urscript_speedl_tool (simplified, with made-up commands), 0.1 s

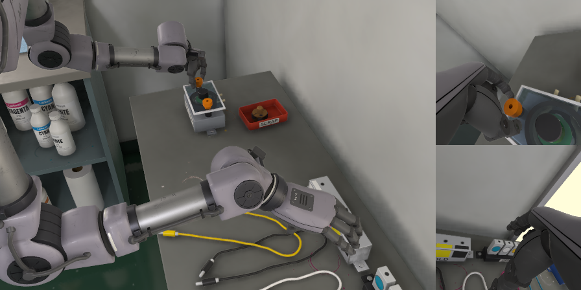R 164 654 501, 29 95 5, 93 -27 -24, 96, tips 15 -12 123, 26 105 124, 5 106 125, -16 106 122, -40 102 103. L -99 739 1159, 0 100 -1, -34 -1 -94, 22, tips 15 -21 124, 23 -72 126, 5 -44 74, -11 -40 66, -27 -38 59. Base. Camera 838, -3 66 75, 100 5 0

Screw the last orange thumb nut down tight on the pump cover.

right: speedl(in_tool([0.000, 0.000, 0.000, 0.00, 0.00, 0.00]), a=5)
right: rq_move(0)
right: set_thumb([0.000, 0.000, 0.000])
right: set_index([0.000, 0.000, 0.000])
right: set_middle([0.000, 0.000, 0.000])
right: set_ring([0.000, 0.000, 0.000])
right: set_little([0.000, 0.000, 0.000])
left: speedl(in_tool([-0.001, 0.009, 0.005, 0.01, -0.06, -1.99]), a=5)
left: rq_move(196)
left: set_thumb([0.000, 0.000, 0.000])
left: set_index([0.000, 0.000, 0.000])
left: set_middle([0.000, 0.000, 0.000])
left: set_ring([0.000, 0.000, 0.000])
left: set_little([0.000, 0.000, 0.000])
set_base([0.000, 0.000, 0.00])
